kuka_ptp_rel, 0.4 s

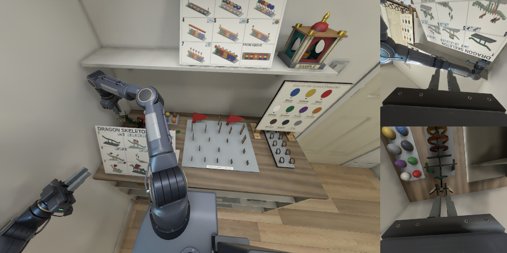R joints -116 -50 -115 48 -66 91 -16, 467 -629 218, 2 -5 -100, 12 99 -5, 13. L joints -4 78 37 72 45 69 63, 399 -231 271, -56 -82 14, 82 -57 -8, 18. Torso joints 531. Base. Head -86 49. Camera -20 -80 761, 4 -65 -76, -100 -7 0

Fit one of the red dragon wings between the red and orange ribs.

R: PTP_REL {A1 19.27, A2 9.79, A3 5.48, A4 19.81, A5 3.24, A6 -7.41, A7 3.36}
R: GRIP(15.6)
L: PTP_REL {A1 -0.01, A2 0.08, A3 -0.03, A4 -0.19, A5 -0.02, A6 0.12, A7 0.08}
